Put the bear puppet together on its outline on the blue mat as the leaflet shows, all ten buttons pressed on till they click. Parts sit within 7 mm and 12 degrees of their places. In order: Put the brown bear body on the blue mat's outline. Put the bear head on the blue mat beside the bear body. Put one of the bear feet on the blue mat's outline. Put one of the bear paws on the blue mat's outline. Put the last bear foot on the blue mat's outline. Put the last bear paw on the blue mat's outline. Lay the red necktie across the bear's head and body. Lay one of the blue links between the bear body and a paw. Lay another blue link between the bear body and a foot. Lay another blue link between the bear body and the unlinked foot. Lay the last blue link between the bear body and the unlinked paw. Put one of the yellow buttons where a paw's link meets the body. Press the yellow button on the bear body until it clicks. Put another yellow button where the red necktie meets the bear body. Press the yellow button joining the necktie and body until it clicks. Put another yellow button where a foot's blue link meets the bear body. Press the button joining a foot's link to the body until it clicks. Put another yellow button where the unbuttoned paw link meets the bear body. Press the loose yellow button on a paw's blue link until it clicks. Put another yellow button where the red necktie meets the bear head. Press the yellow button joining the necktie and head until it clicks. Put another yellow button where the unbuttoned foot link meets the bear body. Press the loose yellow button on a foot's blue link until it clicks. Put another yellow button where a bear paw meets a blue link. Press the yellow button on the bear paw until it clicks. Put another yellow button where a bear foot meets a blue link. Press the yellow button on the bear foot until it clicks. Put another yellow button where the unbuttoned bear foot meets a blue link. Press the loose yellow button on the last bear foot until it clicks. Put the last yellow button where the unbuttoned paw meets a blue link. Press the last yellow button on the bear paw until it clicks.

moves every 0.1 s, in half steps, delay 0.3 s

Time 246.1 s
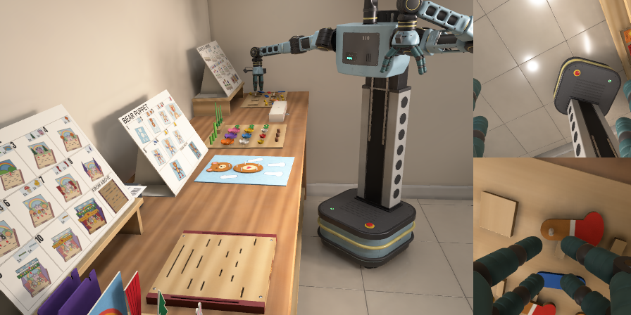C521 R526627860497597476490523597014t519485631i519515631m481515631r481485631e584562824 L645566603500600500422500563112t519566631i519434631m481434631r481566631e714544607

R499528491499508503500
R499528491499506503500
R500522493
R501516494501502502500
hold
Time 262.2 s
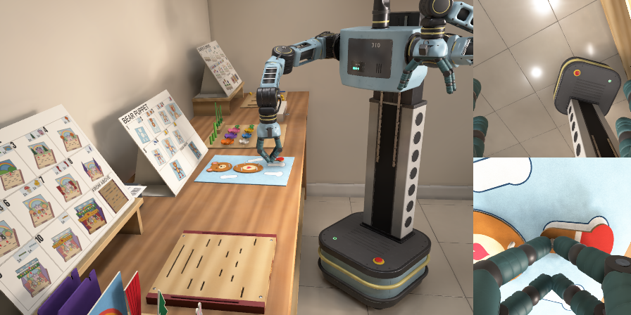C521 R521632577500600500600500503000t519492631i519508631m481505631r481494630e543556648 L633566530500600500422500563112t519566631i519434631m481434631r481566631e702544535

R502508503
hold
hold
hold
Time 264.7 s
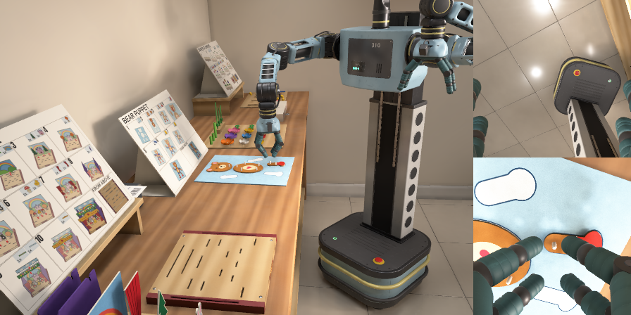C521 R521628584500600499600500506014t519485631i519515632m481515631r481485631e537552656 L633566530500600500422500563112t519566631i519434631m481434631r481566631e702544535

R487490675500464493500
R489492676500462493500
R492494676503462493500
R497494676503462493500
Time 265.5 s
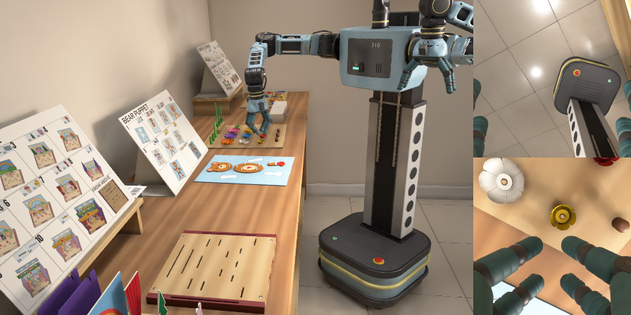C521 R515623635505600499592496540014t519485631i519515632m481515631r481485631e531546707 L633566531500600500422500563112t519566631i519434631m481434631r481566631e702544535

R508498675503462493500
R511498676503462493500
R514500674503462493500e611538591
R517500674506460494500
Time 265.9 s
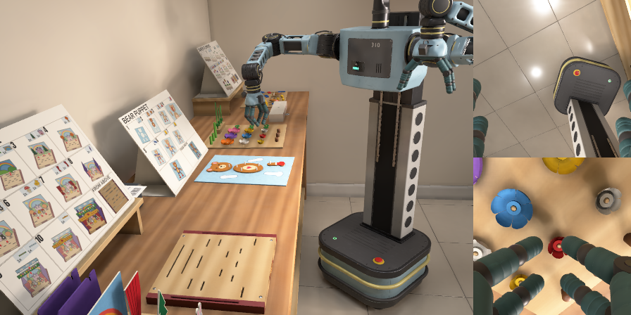C521 R515622663508600500581493558014t519485631i519515632m481515631r481485631e542549730 L633566531500600500422500563112t519566631i519434631m481434631r481566631e702544535

R520502672506460494500
R523502673506462494500
R524502675506462494500e608522542
R527500675507462496500e604518533
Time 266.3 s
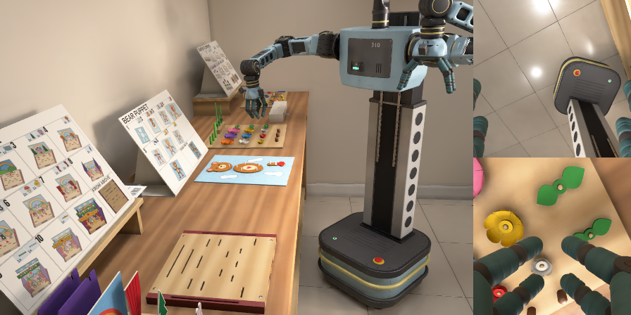C521 R516622690510599503567491574014t519485631i519515632m481515631r481485631e559555747 L633566531500600500422500563112t519566631i519434631m481434631r481566631e702544535

R530502673507462496500e597508525
R535502673507462496500e590504518
R536502674507462496500e582494514
R539502672507462496500e575492509
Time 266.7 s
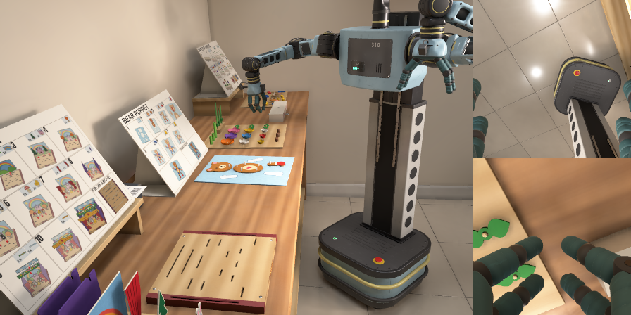C521 R519622718512599507550488586014t519485631i519515632m481515631r481485631e577559755 L633566531500600500422500563112t519566631i519434631m481434631r481566631e701544535

R542502673507462496500e568486506
R544504672505462497500e559490503
R545504671505462497500e550488501
R550504670505462497500e545486500
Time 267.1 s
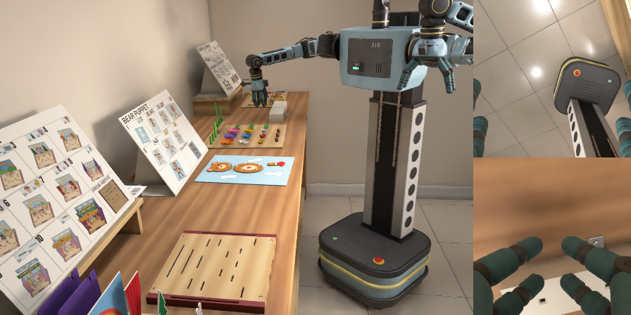C521 R524622745512599512531485594014t519485631i519515632m481515631r481485631e591559757 L633566531500600500422500563112t519566631i519434631m481434631r481566631e701544535

R552504669508462497500e535490499
R554504670508462497500e529494498
R558506667509462499500
R559508666509464499500
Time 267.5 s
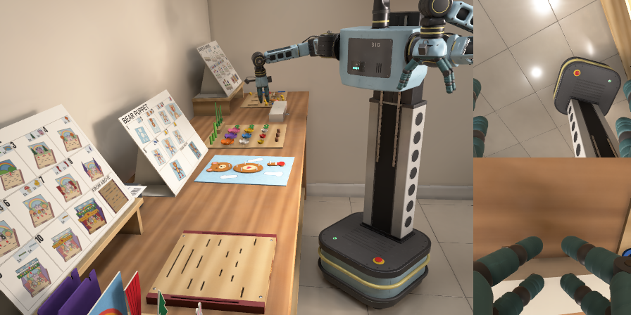C521 R530623772511598515510484598014t519485631i519515632m481515631r481485631e600558758 L633566531500600500422500563112t519566631i519434631m481434631r481566631e701544535

R562510662509468499500
R557510649509476499500e482510502
R552512628
R541512597506492498500
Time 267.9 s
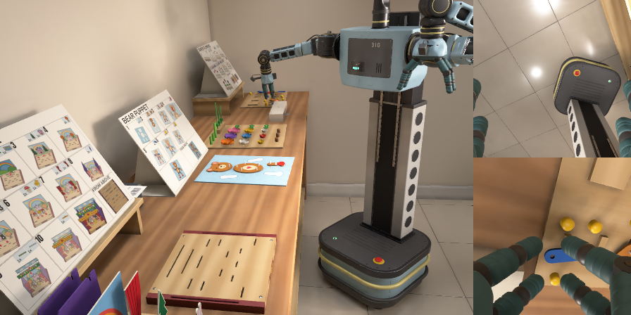C521 R539624799508598520490481598014t519485631i519515632m481515631r481485631e603557758 L633566531500600500422500563112t519566631i519434631m481434631r481566631e701544535

R530510569
R518506543
R511502524
hold
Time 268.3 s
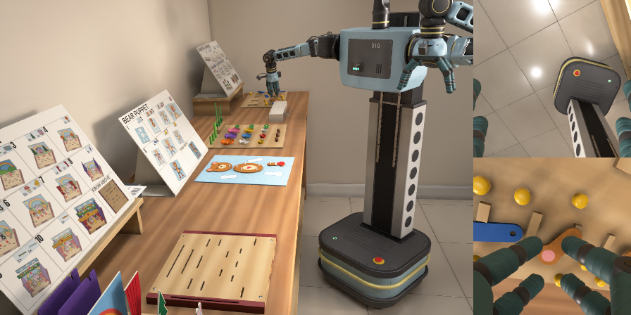C521 R547627820506597523480479596014t519485631i519515632m481515631r481485631e599558758 L633566531500600500422500563112t519566631i519434631m481434631r481566631e701545535

hold
hold
hold
hold
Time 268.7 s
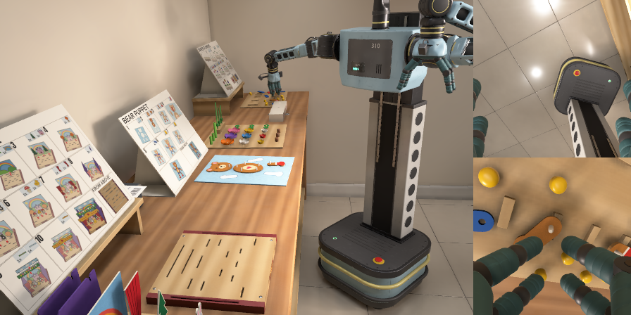C521 R549628826506597524479478595014t519485631i519515632m481515631r481485631e596559758 L633566531500600500422500563112t519566631i519434631m481434631r481566631e701545535

hold
R501500497
R502500496
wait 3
R498510501499498506500
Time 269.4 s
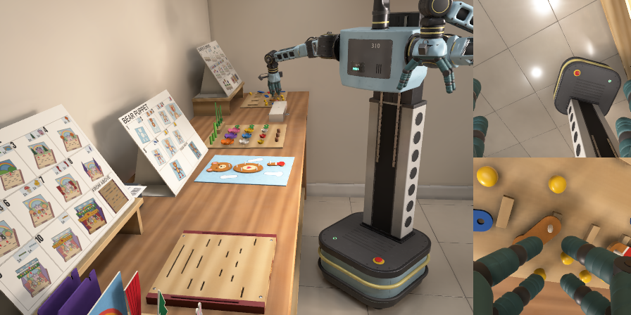C521 R549628826506597525479477595014t519485631i519515632m481515631r481485631e596559758 L633566531500600500422500563112t519566631i519434631m481434631r481566631e701545535

R495520503497498509500
R496528505495498510500
R496528505497498509500
R499524506
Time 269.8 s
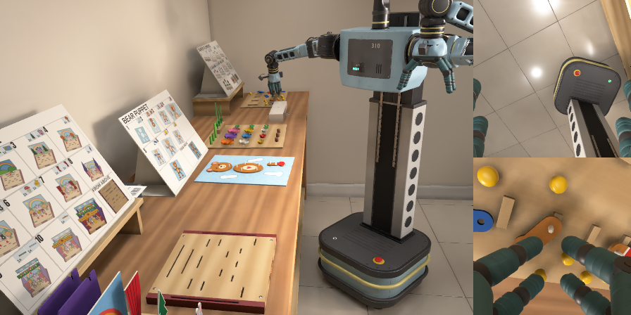C521 R549628826505597524479477595014t519485631i519515632m481515631r481485631e597559758 L633566531500600500422500563112t519566631i519434631m481434631r481566631e701545535

R499518503
hold
hold
hold
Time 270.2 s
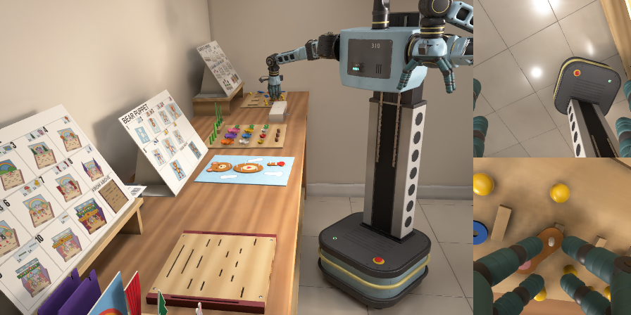C521 R548633827500597522479478595014t519485631i519515632m481515631r481485631e596562757 L633566531500600500422500563112t519566631i519434631m481434631r481566631e701545535

hold
Rt500505500i500494500m500495500r500504501
hold
Rt500505500i500494500m500495500r500505500
Rt500506500i500494500m500495500r500506500
Rt500505500i500494500m500495500r500506500
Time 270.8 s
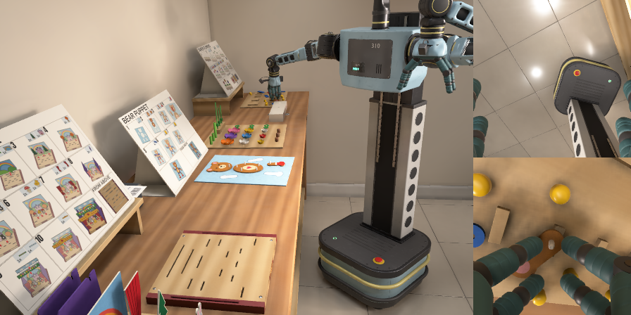C521 R548634827500597522479478595013t519486631i519515632m481514631r481485631e595563757 L633566531500600500422500563112t519566631i519434631m481434631r481566631e701545535

Rt500501500i500499500m500495500r500506500
Rt500503499i500495498m500497499r500503499
Rt500506497i500489495m500493496r500506496
Rt500508496i500487494m500491495r500509495
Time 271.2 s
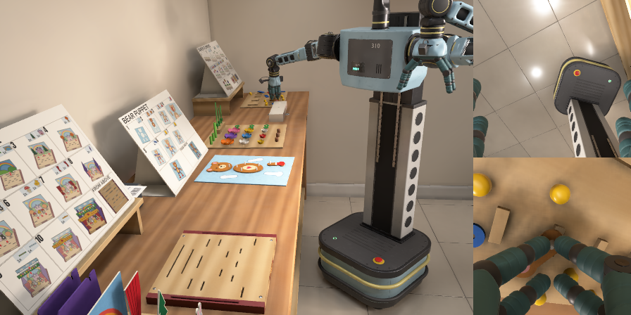C521 R548634827500597522479478595002t519491632i519509632m481508631r481492631e595563757 L633566531500600500422500563112t519566631i519434631m481434631r481566631e701545535

hold
R502496499t500508497i500487494m500491496r500509496
R502492499
R502480499
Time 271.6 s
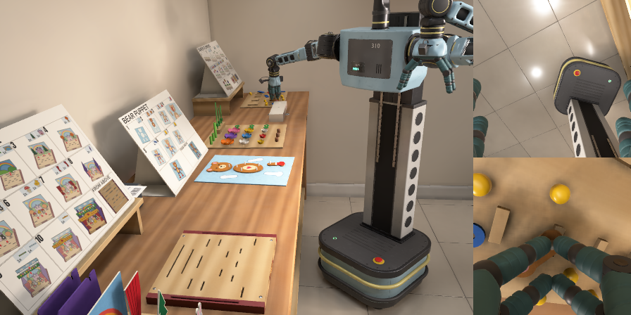C521 R548634827500597522479478595000t519492631i519508632m481506630r481494631e595563757 L633566531500600500422500563112t519566631i519434631m481434631r481566631e701545535

R502468499
R500448500
R500426500
R500424500e511470502
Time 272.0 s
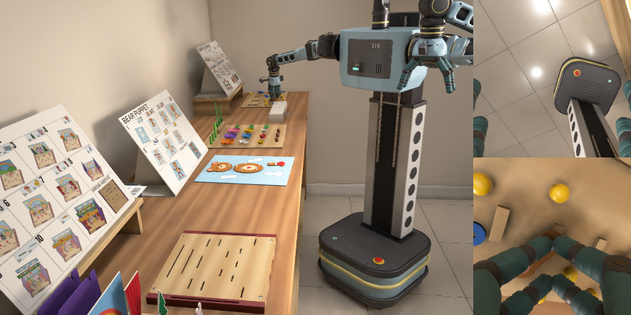C521 R548633827500597522479478595000t519492631i519508632m481506630r481494631e596562757 L633566531500600500422500563112t519566631i519434631m481434631r481566631e701545535

R502440499
R502464499
hold
hold
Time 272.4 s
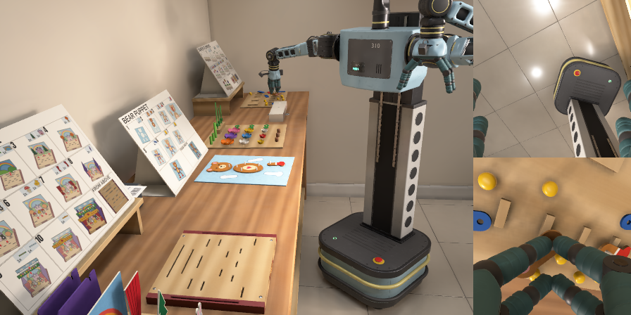C521 R548623827500597522479478595000t519492631i519508632m481506630r481494631e598558758 L633566531500600500422500563112t519566631i519434631m481434631r481566631e701545535

hold
hold
B503502500
B510510500
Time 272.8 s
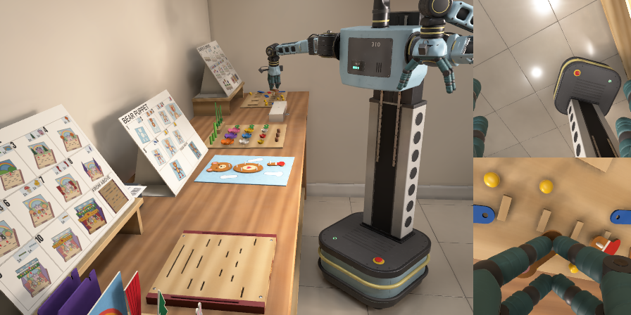C521 R548619827500597522479478595000t519492631i519508632m481506630r481494631e598556758 L633566531500600500422500563112t519566631i519434631m481434631r481566631e702544535

B521520499
B531529498
B539536498
B543540499
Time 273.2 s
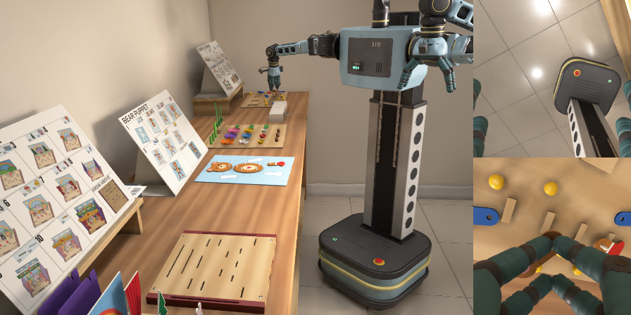C521 R548620824500598522479479595000t519492631i519508632m481506630r481494631e598556756 L632565529500600499422500563112t519566631i519434631m481434631r481566631e701544533

B543540499
B540537498
B534531498
B525523499
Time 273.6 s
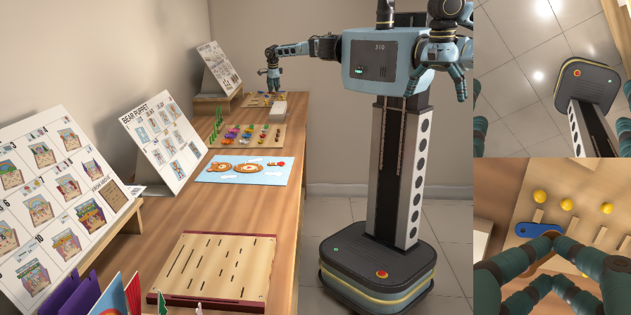C521 R544618801500597523479478595000t519492631i519508632m481506630r481494631e595556735 L628566504500600500422500563112t519566631i519434631m481434631r481566631e697544512

B514513500
hold
hold
hold
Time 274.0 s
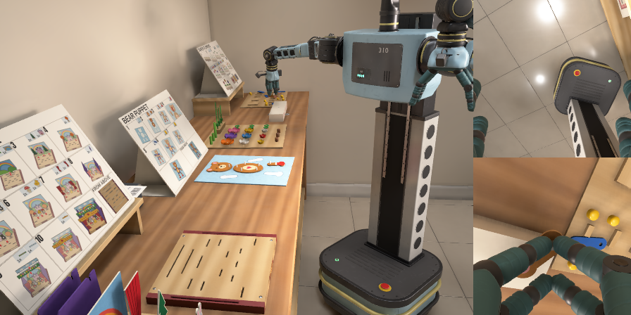C521 R542618783500597523479478595000t519492631i519508632m481506630r481494631e592556716 L624566486500600500423500563112t519566631i519434631m481434631r481566631e693544492

hold
hold
hold
hold
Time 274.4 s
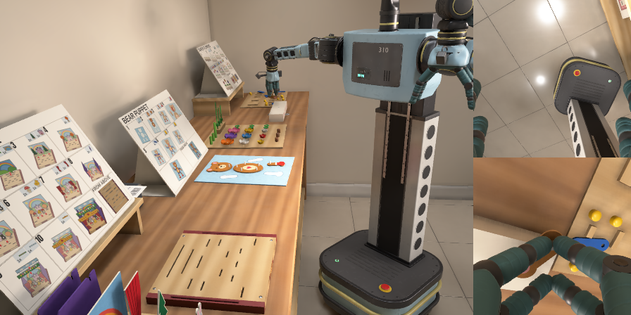C521 R542619784500598522480478595000t519492631i519508632m481506630r481494631e591556714 L624565488500600499423500563112t519566631i519434631m481434631r481566631e693544491

hold
hold
hold
hold
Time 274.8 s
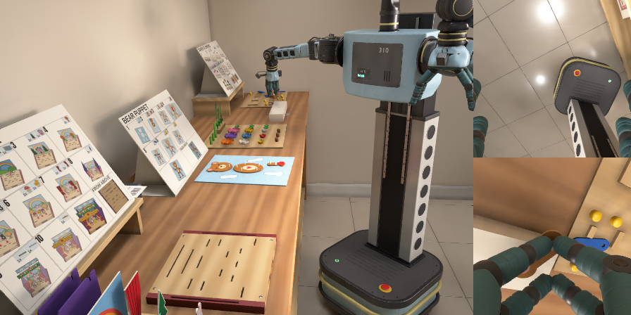C521 R542619784500597522479478595000t519492631i519508632m481506630r481494631e591556714 L624566487500600500423500563112t519566631i519434631m481434631r481566631e693544491

R497498485
R492498469
R485498443498506501500
R476498415497512499500
R468496383496526500500e538492497
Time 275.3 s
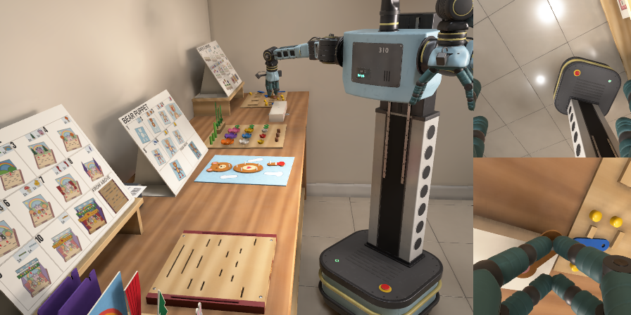C521 R542619783500597522480478595000t519492631i519508632m481506630r481494631e592556714 L624566487500600500423500563112t519566631i519434631m481434631r481566631e693544491

R463496357496540500500e531496497
R457496340494550502500e524496497
R455496334494556502500e504502500
R456498331492558503500e496506500
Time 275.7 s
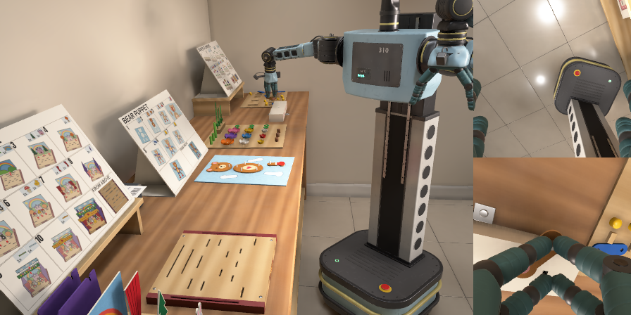C521 R538618772502598522485478596000t519493631i519508632m481506630r481494631e598555714 L624566487500600500423500563112t519566631i519434631m481434631r481566631e693544491

R454496332492558503500e482510502
R457496333492558503500e469510503
R457496333494558502500e457514504
R456496331494560502500e450516504
